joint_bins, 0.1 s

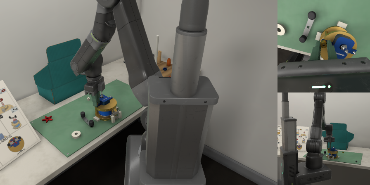R joints -55 34 105 0 41 162, 342 286 91, 0 0 -100, 95 -30 0, 16. Torso joints 419. Base. Camera -548 95 703, 85 -1 -53, 0 -100 2

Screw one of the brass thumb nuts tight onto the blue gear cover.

128 128 128 128 128 133 61 128 128 128 128
